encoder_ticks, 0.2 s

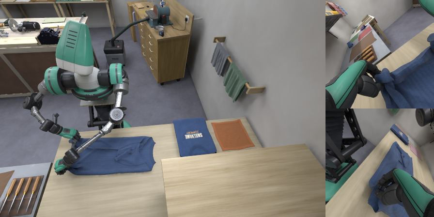R joints 8 55 -17 132 78 -79 -46, 313 -158 70, 0 -6 -100, 1 100 -6, 1, tips 16 44 122, 21 60 125, 3 59 125, -12 56 122, -27 57 110. L joints 75 -1 -76 51 93 -58 -48, 530 -161 70, 0 -4 -100, 0 100 -4, 3, tips 17 -43 122, 22 -62 125, 4 -61 125, -13 -56 122, -28 -58 109. Torso joints 253. Base. Camera 974 388 1126, -63 10 -77, 13 99 2
2135,2675,1854,3549,2932,1153,1526,1,16,44,122,21,60,125,3,59,125,-12,56,122,-27,57,110,2903,2035,1178,2633,3104,1388,1498,3,17,-43,122,22,-62,125,4,-61,125,-13,-56,122,-28,-58,109,253,0,0,2048

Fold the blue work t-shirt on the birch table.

2205,2652,1825,3567,2929,1102,1586,0,18,65,112,20,45,120,4,52,122,-12,55,122,-27,56,110,2918,2076,1188,2689,3115,1373,1518,0,18,-63,112,21,-46,119,4,-54,122,-13,-57,122,-28,-58,109,252,0,0,2048
